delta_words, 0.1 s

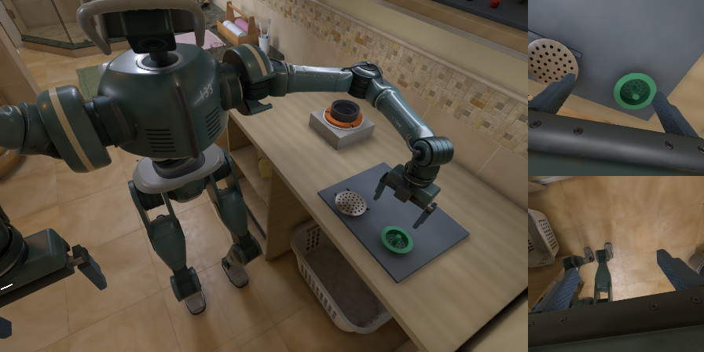R -285 417 140, 0 100 0, -84 0 -54, 110. L 373 610 455, 0 100 0, 65 0 -76, 110. Base. Camera 1569, 2 73 68, 100 -2 0

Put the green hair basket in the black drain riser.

L right 4 down 7 near 42 tipaway 0 B500500500
